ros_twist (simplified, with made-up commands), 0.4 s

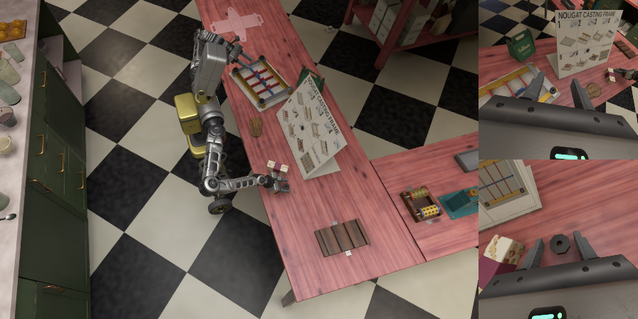R 360 -502 959, 78 -13 -61, -17 -99 0, 58. L 342 162 1282, 69 -49 -53, -57 -82 0, 52. Base. Camera -45 -1134 2547, 11 48 -87, 96 -28 -3

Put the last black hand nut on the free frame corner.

right_twist: {linear: {x: 0.000, y: 0.001, z: -0.008}, angular: {x: 0.00, y: 0.00, z: 0.00}}
right_gripper: {position: 0.058}
left_twist: {linear: {x: 0.000, y: 0.000, z: 0.000}, angular: {x: 0.00, y: 0.00, z: 0.00}}
left_gripper: {position: 0.052}
cmd_vel: {linear: {x: 0.000, y: 0.000}, angular: {z: 0.000}}
